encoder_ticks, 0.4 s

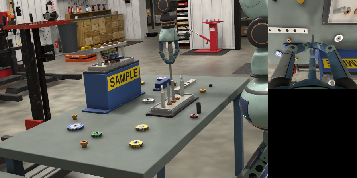R joints 25 9 119 5 44 -64, 352 -165 154, 0 0 -100, 81 59 0, 4, tips 0 -11 146, 8 4 146, -10 5 146. Torso joints 272. Base. Camera 314 1521 438, 12 -96 -23, -99 -11 -8
2329,2152,3403,2101,2551,1318,4,0,-11,146,8,4,146,-10,5,146,272,0,0,2048

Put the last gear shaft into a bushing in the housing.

2156,2089,3501,2077,2511,1504,0,0,0,140,-5,-3,138,5,-5,136,272,0,0,2048
